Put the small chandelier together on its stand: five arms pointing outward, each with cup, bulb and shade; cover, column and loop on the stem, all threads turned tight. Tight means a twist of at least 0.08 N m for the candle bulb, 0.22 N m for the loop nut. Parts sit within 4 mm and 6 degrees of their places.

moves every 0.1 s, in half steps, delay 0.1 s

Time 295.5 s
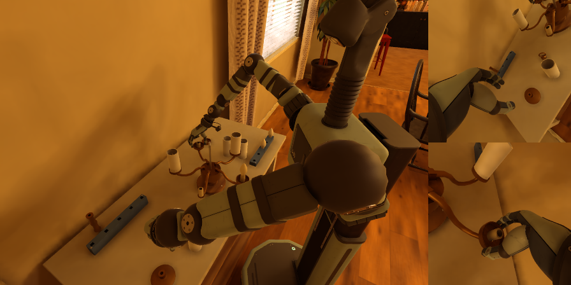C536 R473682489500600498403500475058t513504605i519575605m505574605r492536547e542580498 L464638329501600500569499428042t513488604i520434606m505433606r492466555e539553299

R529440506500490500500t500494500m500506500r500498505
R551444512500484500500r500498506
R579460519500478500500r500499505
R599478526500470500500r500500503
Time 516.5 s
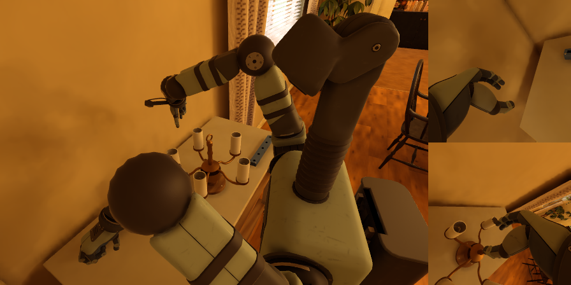C536 R459612434500600501497499600050t513508604i520570606m505571605r491534556e524540385 L427639322499600500587501549038t513486604i520436605m505435605r492466555e481551292

R424456462498534501500
R458472461498542501500
R502488459498542501500
R551504457498536501500
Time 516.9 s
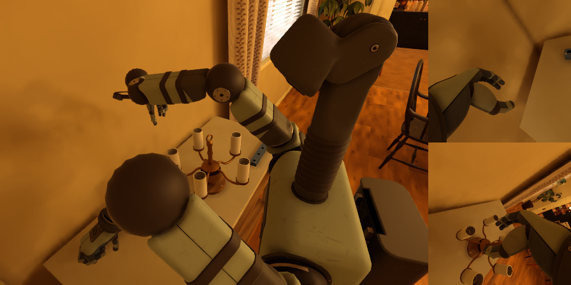C536 R445605426501600500523500597050t513508604i520570606m505571605r491534556e505551373 L427639321499600500587500549038t513486604i520436605m505435605r492466555e481551292

R588518457500530500500
R609526456500526500500
R609530459500522500500
R595528464499518498500
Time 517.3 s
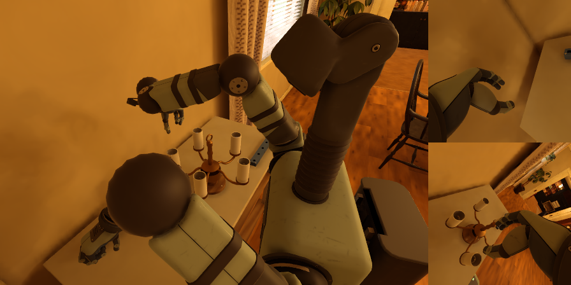C536 R463609416500600499543501590050t513508604i520570606m505571605r491534556e513546371 L428639321499600500587501549038t513486604i520436605m505435605r492466555e481550292

R574522472499514498500
R547514480499508498500
R528508487500504500500
R515504494500502500500
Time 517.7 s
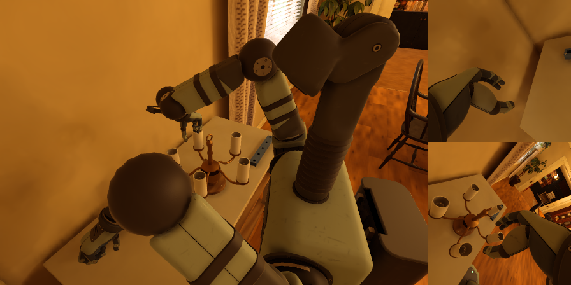C536 R477613411500600499551501586050t513508604i520570606m505571605r491534556e523539375 L427639321499600500587500549038t513486604i520436605m505435605r492466555e481551292

R510500497
R506500498
hold
hold
hold
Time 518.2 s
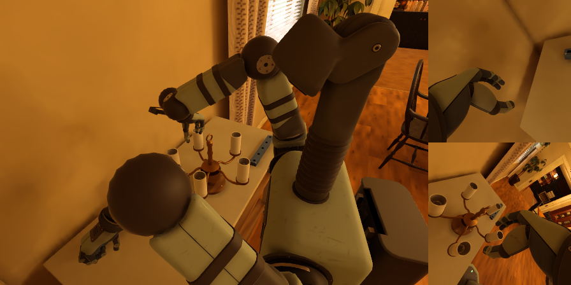C536 R478613411500600499551501586050t513508604i520570606m505571605r491534556e525539376 L427639321499600500587500549038t513486604i520436605m505435605r492466555e481551292

R502498499500502500500
hold
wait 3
R503500500
R504500502
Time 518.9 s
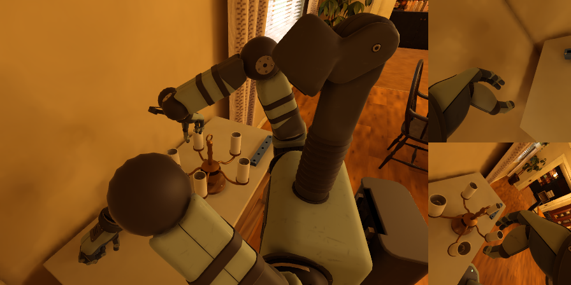C536 R478613411500600499552501585050t513508604i520570606m505571605r491534556e525539375 L427639321499600500587500549038t513486604i520436605m505435605r492466555e481551292

hold
R503500500
hold
hold
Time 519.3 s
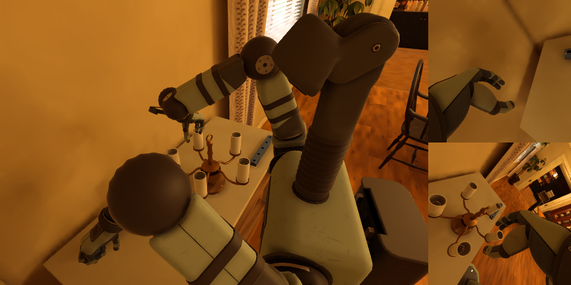C536 R478614411500600499552501585050t513508604i520570606m505571605r491534556e525539376 L427639321499600500587500549038t513486604i520436605m505435605r492466555e481551292

hold
hold
hold
hold
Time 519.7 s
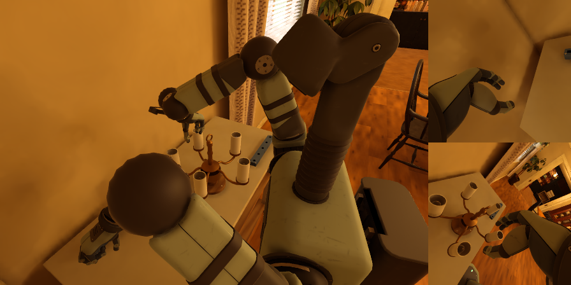C536 R478614411500600499552501585050t513508604i520570606m505571605r491534556e525539376 L427639321499600500587500549038t513486604i520436605m505435605r492466555e481551292

hold
hold
hold
hold
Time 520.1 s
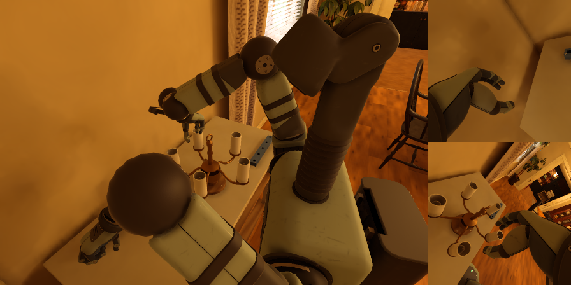C536 R478614411500600499552501585050t513508604i520570606m505571605r491534556e525539376 L427639321499600500587500549038t513486604i520436605m505435605r492466555e481551292

done
